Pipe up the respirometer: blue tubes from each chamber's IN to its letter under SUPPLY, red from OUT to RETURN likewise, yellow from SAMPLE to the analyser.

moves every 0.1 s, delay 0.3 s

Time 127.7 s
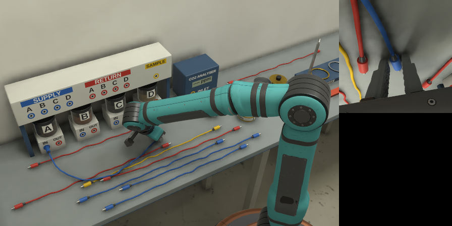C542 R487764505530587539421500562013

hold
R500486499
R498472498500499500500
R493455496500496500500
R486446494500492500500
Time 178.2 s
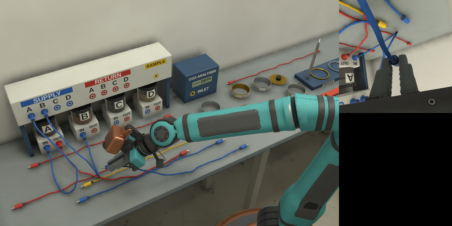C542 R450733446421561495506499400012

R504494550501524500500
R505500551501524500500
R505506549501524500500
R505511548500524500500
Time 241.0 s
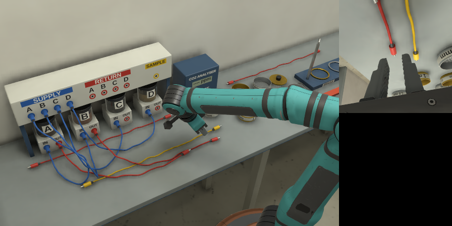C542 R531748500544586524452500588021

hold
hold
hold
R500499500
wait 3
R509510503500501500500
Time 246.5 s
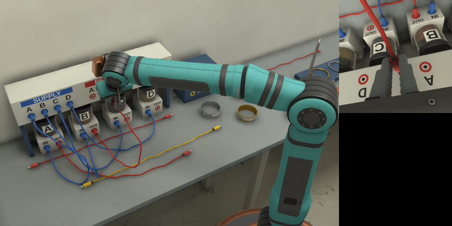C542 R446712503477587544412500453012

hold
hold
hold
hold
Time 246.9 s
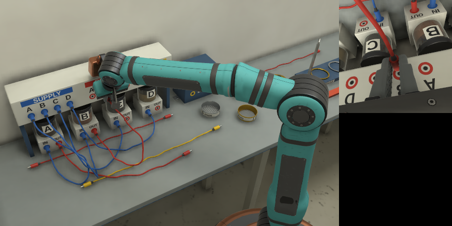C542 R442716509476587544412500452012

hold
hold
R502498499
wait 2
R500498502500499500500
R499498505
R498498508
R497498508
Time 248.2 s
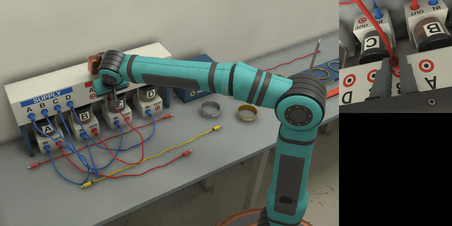C542 R441715511476587543413500451012

hold
hold
hold
R499499506
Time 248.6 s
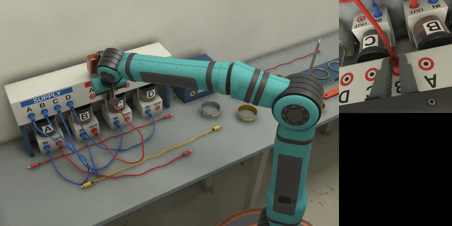C542 R440715512476587542413500451012

R498499510502500501500
R497499513
R496500515
R496500514504501502500
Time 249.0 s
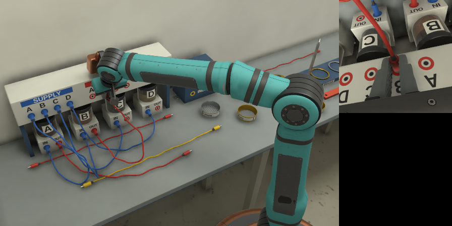C542 R440715512476587542413500451012

hold
hold
hold
hold
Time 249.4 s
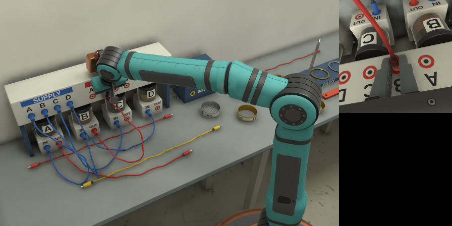C542 R439715514475587542413500450012

R500499505502501501500
R501498501
R503498498
R504498497501501500500
hold
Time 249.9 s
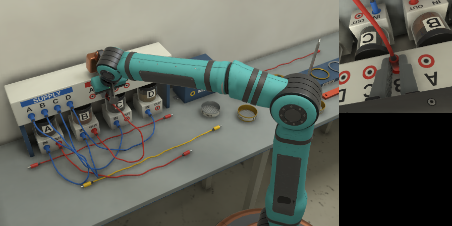C542 R439715514475587542413499450012

hold
R504498498
hold
hold
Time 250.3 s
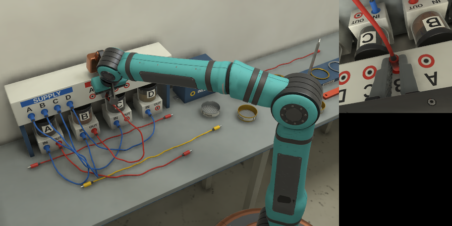C542 R439715514475587543413499451012

R503498498500501499510
R503498499500501499509
R502498499
R502498498500500500500
R507493488
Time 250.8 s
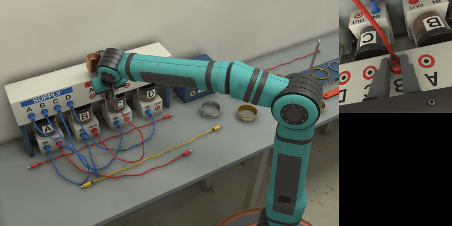C542 R440715514475586544413500451022

R513486477
R519480469500501500500
R523477466500502500500
R529472467500507500500
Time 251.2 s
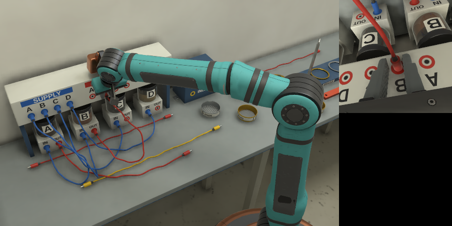C542 R440715513475587544413500451022

R535468471500512500500
R541465476500518500500
R545466481500521500500
R548472483500524500500
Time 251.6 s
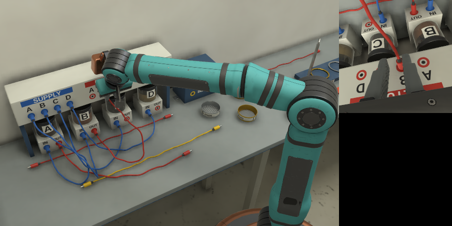C542 R447708502477586544412500453021

R551478483500525500500
R553489483500525499500
R553499483500525499500
R548512485499525499500
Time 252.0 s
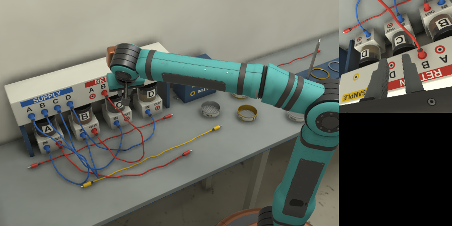C542 R462697495487586549403499474021

R542523487500525500500
R536533489500525499500
R532540489500525499500
R529545490499524499500
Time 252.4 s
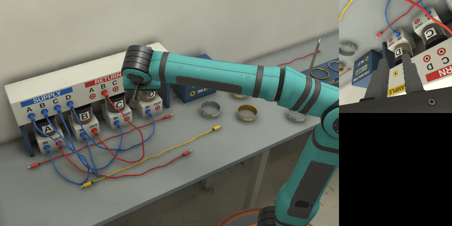C542 R479696489501586550400499503021

R526548490499524500500
R524551491500524500500
R523552491500525500500
R522554491500525500500
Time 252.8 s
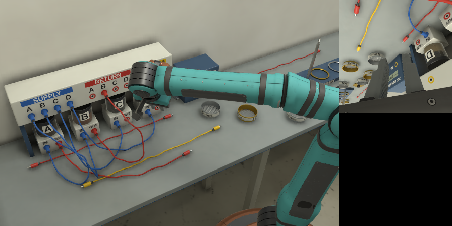C542 R490708486516586548405500532021

R522554492500525500500
R522552492500524500500
R521549492499522500500
R517540493499519500500
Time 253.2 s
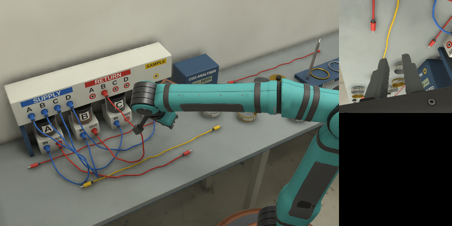C542 R498727483529587541418499558021

R513531494500514500500
R508518497500508500500
R504508498500504500500
R502501499
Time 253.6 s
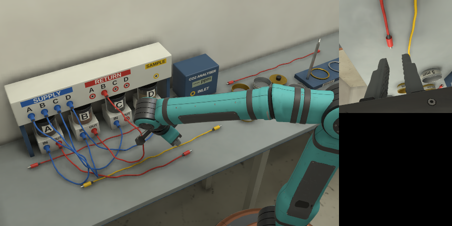C542 R504744481538587532437500577021

hold
hold
R508509505
R515520510
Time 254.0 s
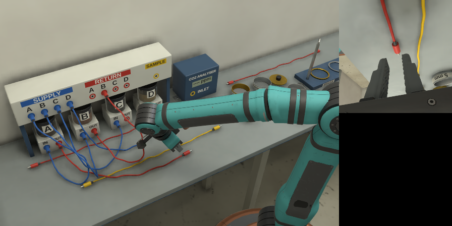C542 R506749480541587529443500582021

R520527512499501499500
R519528511
R514523509
R510519506
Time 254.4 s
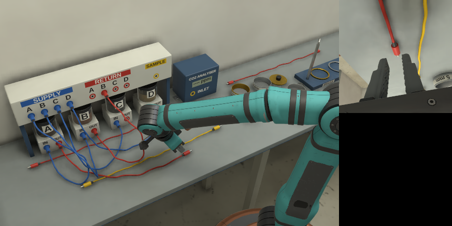C542 R509753482541587529443500582021

R507515504
R506512502
R504507501
hold
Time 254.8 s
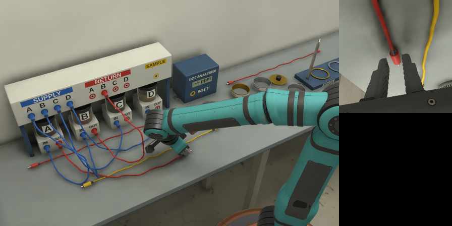C542 R513761486542586528443501582021

R501500500
R500499500501500501479
hold
hold
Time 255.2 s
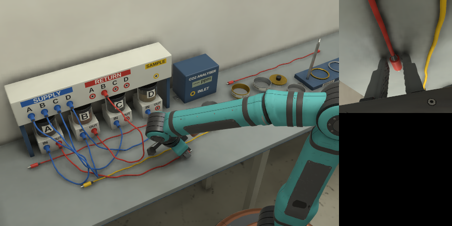C542 R514764486542586528443501582021

R501499499500500500500
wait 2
R500485500500499500500
R498470500500498500500
R493453501500493500500
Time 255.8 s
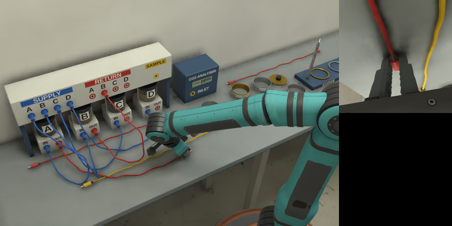C542 R514764486541586528443500582012

R487444502500487500500
R480441503500482500500
R476441503500478500500
R473443503500476500500
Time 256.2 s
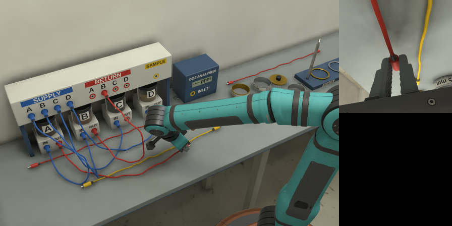C542 R513754486540587530440500580012

R472443504500475500500
R471444504500476500500
R470445503501476500500
R468449503501475501500
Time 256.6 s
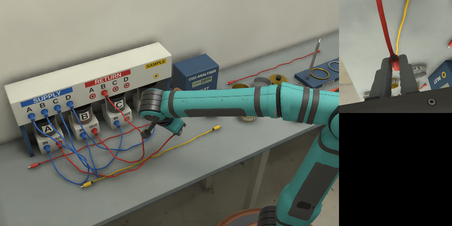C542 R504734487532587539421501562012

R466452503501475501500
R463457504500475501500
R460463504500475500500
R455470505500476500500
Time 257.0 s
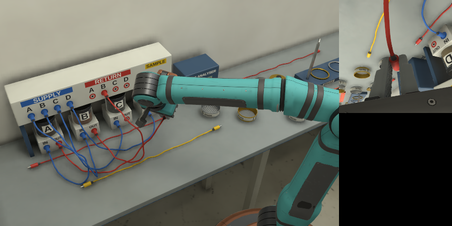C542 R493716489519586546407501537012

R451477505500476501500
R446485506500476501500
R442492506500475501500
R440498506501475501500
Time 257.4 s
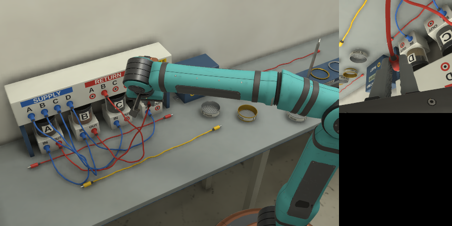C542 R479704490505587550400501509012

R439503505501475501500
R441509506500476501500
R444515507500477501500
R453519510500482501500
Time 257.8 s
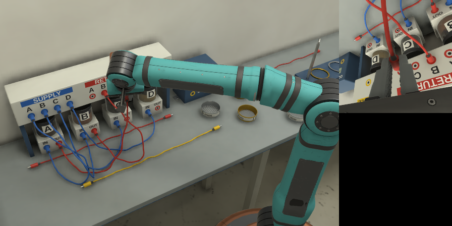C542 R459702492491587549402501480012

R464522514500487501500
R474522519500492501500
R481521521
R486517520
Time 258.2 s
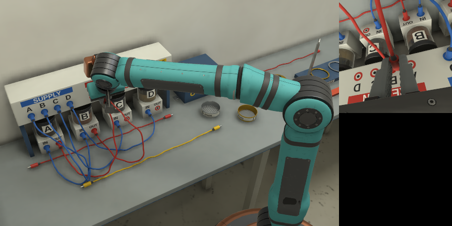C542 R440707495479586545410501456012

R491513517
R495506510
hold
hold
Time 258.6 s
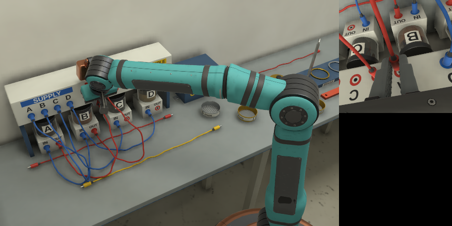C542 R433714502476587544413501451012

R501499500
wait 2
R500499502
R499499505499499501500
R498499507
R497498508
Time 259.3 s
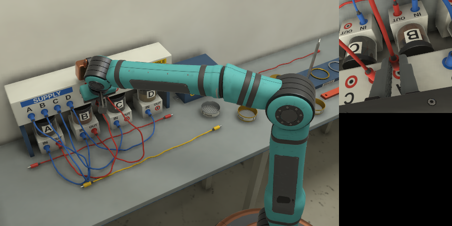C542 R432715504476586544413501451012

R497498508
R497498508
hold
R499499505
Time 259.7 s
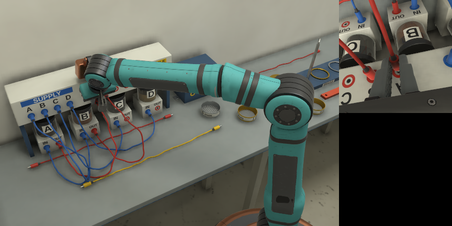C542 R431716506475587543413499451012

hold
hold
R499499506
R498500510502501501500
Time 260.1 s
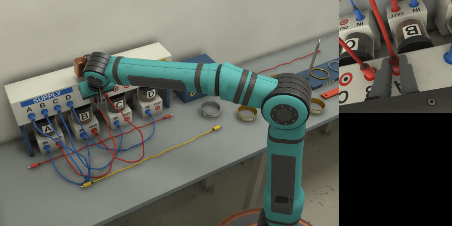C542 R430715507475587542413499450012

R497500513
R496501515503501501500
R496501515
hold
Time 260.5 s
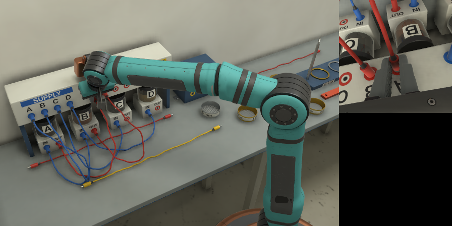C542 R430715507475587542413499451012

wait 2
R500500505
R501499501
R502499499502501501500
R503499498
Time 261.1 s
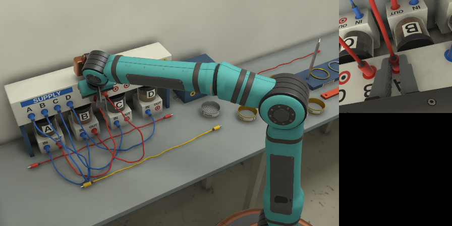C542 R430715508475587542413499451012

R504499498
hold
hold
R503499499500500499510
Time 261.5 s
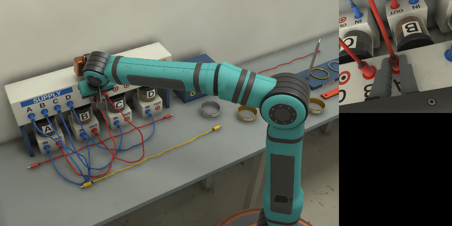C542 R429715508475587543413499451012

R503499500500500499508
hold
R502497497
R507493489
